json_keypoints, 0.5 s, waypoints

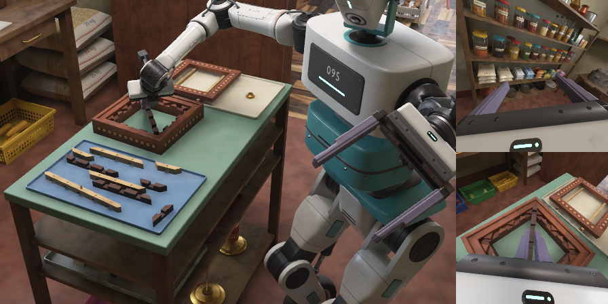R 396 -589 62, -11 -66 -74, -98 18 -1, 13. L 425 425 440, 95 8 -29, 20 -88 44, 128. Base. Camera 885 931 967, -38 -73 -57, -89 45 1
{"right": {"points": [410.0, -509.4, 150.5, 412.5, -592.1, 62.0, 380.0, -586.3, 61.8]}, "left": {"points": [310.2, 415.8, 474.9, 439.7, 360.1, 472.0, 409.4, 489.7, 407.2]}, "base": [0.0, 0.0, 0.000]}

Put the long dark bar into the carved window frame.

{"right": {"points": [409.6, -509.0, 135.9, 405.8, -590.6, 47.4, 386.1, -587.1, 47.3]}, "left": {"points": [310.2, 415.3, 475.1, 439.7, 359.6, 472.1, 409.4, 489.3, 407.5]}, "base": [0.2, -0.1, 0.000]}
